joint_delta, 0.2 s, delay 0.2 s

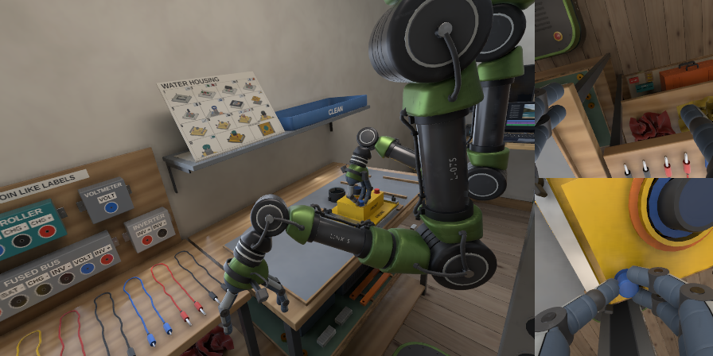R joints -7 -10 125 32 -99 122, 391 -136 116, -2 -10 -100, -25 -96 10, 7, tips 0 -12 144, 12 11 146, -12 14 146. L joints 40 -17 131 -20 -79 -152, 298 457 124, -1 1 -100, 33 94 1, 109, tips 0 64 146, 12 -63 147, -12 -63 147. Torso joints 669. Base. Camera -73 655 586, 74 -58 -35, -65 -74 -16

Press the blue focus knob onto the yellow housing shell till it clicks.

R501497492500508494493t500533478i500473485m500468482 L500500500500499500501t500500500i500500501m500500500 B500500500
